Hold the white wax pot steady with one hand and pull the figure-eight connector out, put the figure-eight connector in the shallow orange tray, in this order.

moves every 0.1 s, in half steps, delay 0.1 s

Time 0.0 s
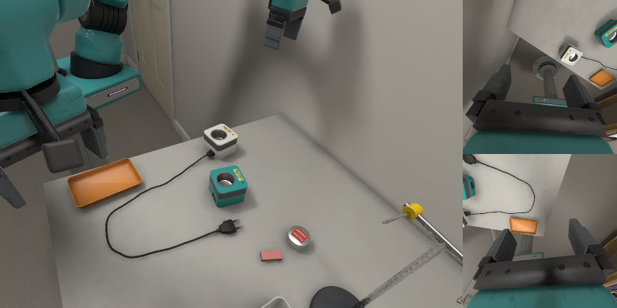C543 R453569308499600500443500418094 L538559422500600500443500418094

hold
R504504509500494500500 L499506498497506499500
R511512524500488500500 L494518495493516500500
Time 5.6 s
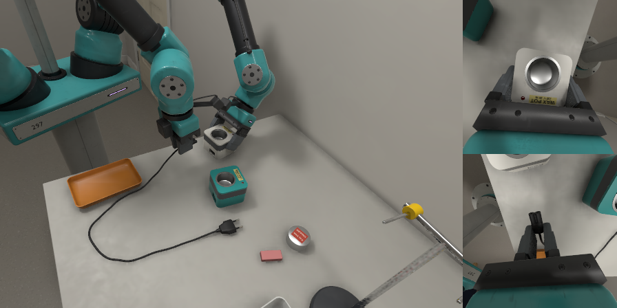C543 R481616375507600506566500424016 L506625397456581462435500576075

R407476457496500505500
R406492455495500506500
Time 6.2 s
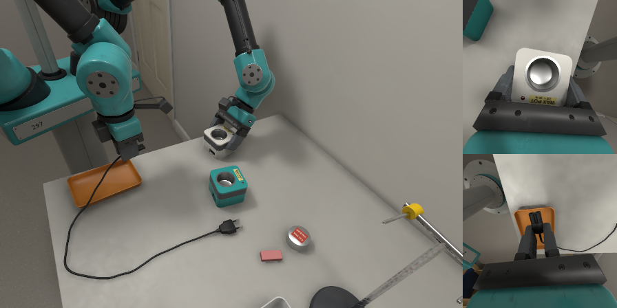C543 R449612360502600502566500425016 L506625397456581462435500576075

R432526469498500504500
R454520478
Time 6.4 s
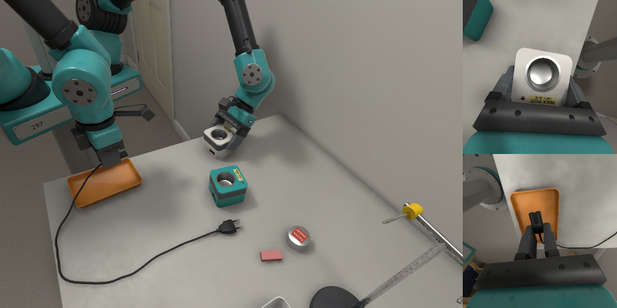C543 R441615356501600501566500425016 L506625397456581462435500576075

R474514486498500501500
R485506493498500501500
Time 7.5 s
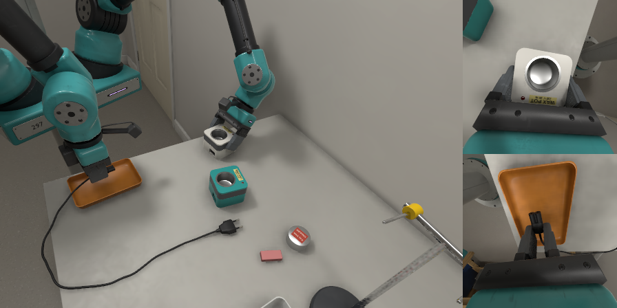C543 R434625354500600500566500425016 L506625397456581462435500576075

R500526500
R500516500
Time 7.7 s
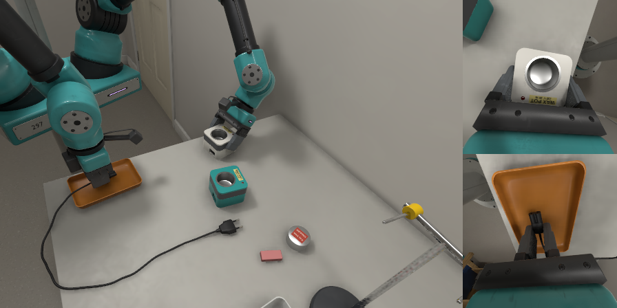C543 R434630354500600500566500425016 L506625397456581462435500576075

R500508500
hold
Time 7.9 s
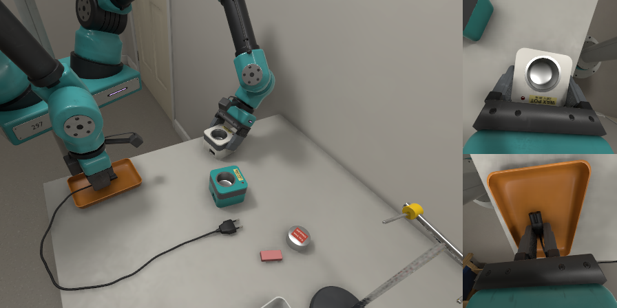C543 R434632354500600500566500425016 L506625397456581462435500576075

hold
R500500500500500500516 L500500500500500500519
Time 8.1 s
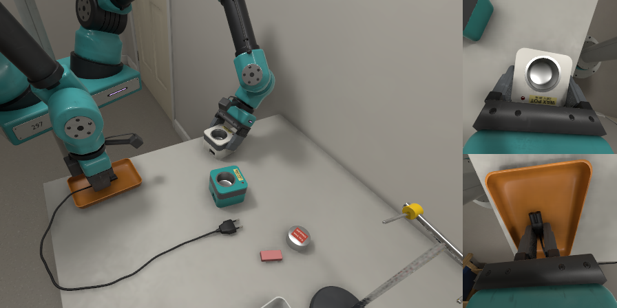C543 R434632354500600500566500425016 L506625397456581462435500576075

hold
hold
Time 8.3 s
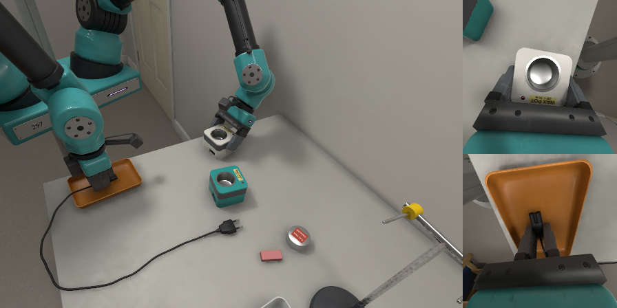C543 R434632354500600500566500425019 L506625397456581462435500576079

hold
R500496500 L501498502
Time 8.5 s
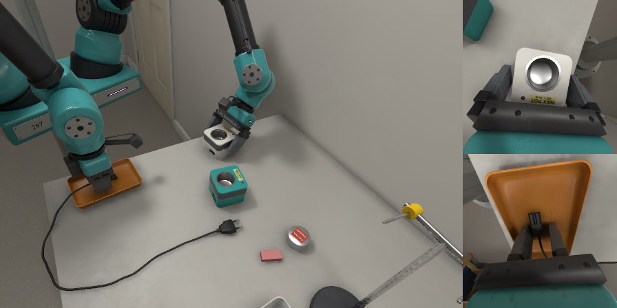C543 R434632354500600500566500425032 L506625397456581462435500576094

R500482500 L510484508
R500464500500500500514 L519464516
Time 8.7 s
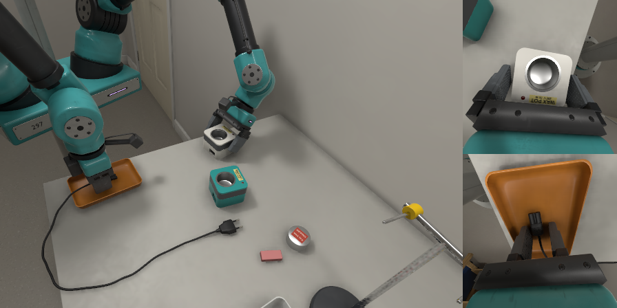C543 R434632354500600500566500425032 L506625397456581462435500576094

R500432500 L529436524
R500408500 L534418528
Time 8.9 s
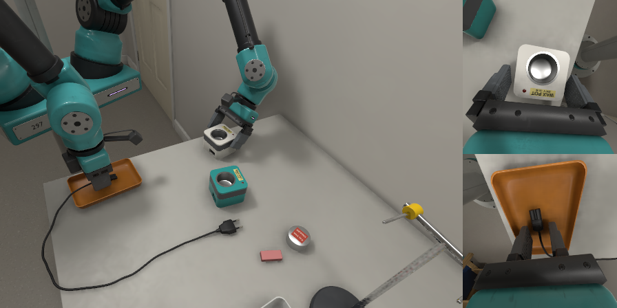C543 R434628354500600500566500425036 L508621398456581462435500576094

R500414500 L527424522
R500436500 L516444513
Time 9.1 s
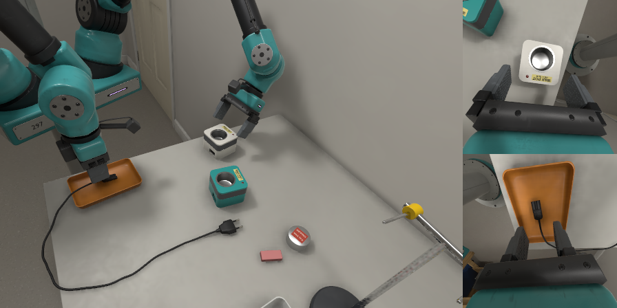C543 R434618354500600500566500425046 L511612402456581462435500576094

R500466500 L508470504
R498490501
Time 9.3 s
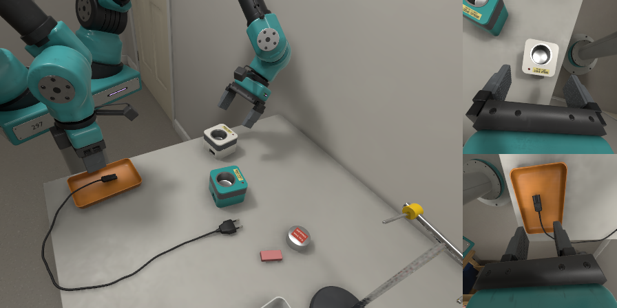C543 R434611354500600500566500425046 L513606403456581462435500576094

hold
hold
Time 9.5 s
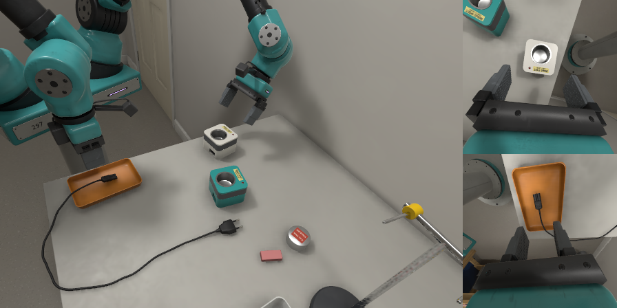C543 R434610354500600500566500425046 L514605403456581462435500576094

hold
hold
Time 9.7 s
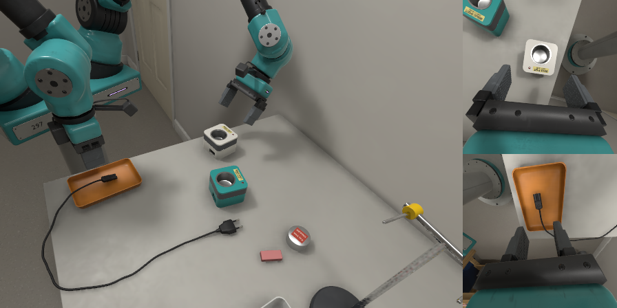C543 R434610354500600500566500425046 L514605403456581462435500576094

hold
hold
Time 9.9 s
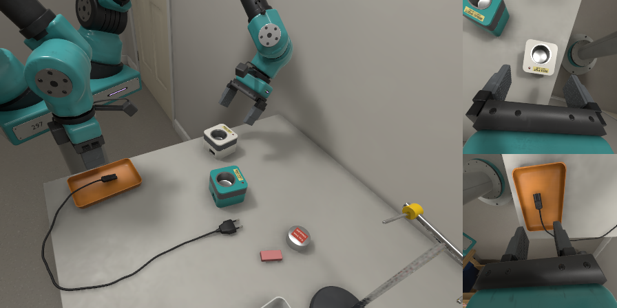C543 R434610354500600500566500425046 L513605403456581462435500576094

hold
hold
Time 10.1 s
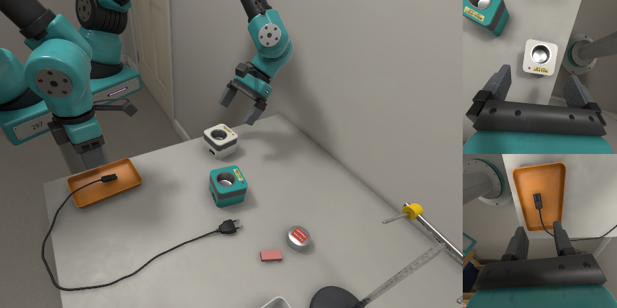C543 R434610354500600500566500425046 L513605403456581462435500576094

done
